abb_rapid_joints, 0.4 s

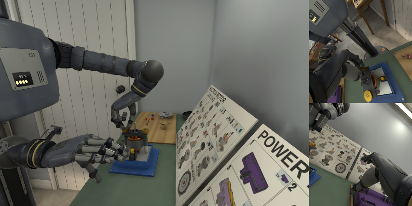R joints -30 12 -23 138 -51 -29 52, 414 -124 126, 76 11 -64, 65 -3 76, 96, tips 15 -12 123, 21 106 124, 4 106 125, -13 107 122, -28 104 102. L joints 76 28 -82 98 114 -100 -98, 388 80 138, 0 0 -100, 99 15 0, 7, tips 15 -35 124, 23 -59 125, 6 -55 124, -10 -40 66, -21 -39 60. Torso joints 751. Base. Camera 561 -421 372, -12 95 -28, 99 12 -1
T_ROB_R: MoveAbsJ [-29.6,12.3,-22.8,138.2,-50.6,-28.8,52.3], vmax, fine, tool0;
T_ROB_R: g_MoveTo 96.0;
T_ROB_R: Set_thumb [15.0,-12.1,123.1];
T_ROB_R: Set_index [21.1,105.7,124.2];
T_ROB_R: Set_middle [4.0,106.4,125.3];
T_ROB_R: Set_ring [-12.5,106.7,121.6];
T_ROB_R: Set_little [-28.2,104.4,102.2];
T_ROB_L: MoveAbsJ [75.6,27.8,-81.7,97.7,114.0,-100.1,-98.3], vmax, fine, tool0;
T_ROB_L: g_MoveTo 6.8;
T_ROB_L: Set_thumb [14.6,-35.0,124.2];
T_ROB_L: Set_index [23.2,-58.7,125.3];
T_ROB_L: Set_middle [5.8,-54.9,123.5];
T_ROB_L: Set_ring [-9.6,-39.7,66.2];
T_ROB_L: Set_little [-20.9,-39.1,59.6];
Set_torso [750.8];
Set_base [0.0,0.0,0.0];

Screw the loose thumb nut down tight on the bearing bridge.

T_ROB_R: MoveAbsJ [-29.5,12.3,-23.2,138.4,-50.6,-29.2,51.9], vmax, fine, tool0;
T_ROB_R: Set_thumb [14.9,-12.0,123.1];
T_ROB_R: Set_index [21.1,105.6,124.3];
T_ROB_R: Set_middle [3.9,106.3,125.3];
T_ROB_R: Set_ring [-12.6,106.7,121.6];
T_ROB_R: Set_little [-28.2,104.3,102.2];
T_ROB_L: MoveAbsJ [77.2,26.1,-83.1,97.0,114.6,-102.7,-102.8], vmax, fine, tool0;
T_ROB_L: g_MoveTo 14.6;
T_ROB_L: Set_thumb [14.6,-34.4,124.2];
T_ROB_L: Set_index [23.9,-58.4,124.9];
T_ROB_L: Set_middle [6.8,-68.9,129.5];
T_ROB_L: Set_ring [-9.6,-39.7,65.8];
T_ROB_L: Set_little [-20.6,-39.1,59.7];
Set_torso [749.5];
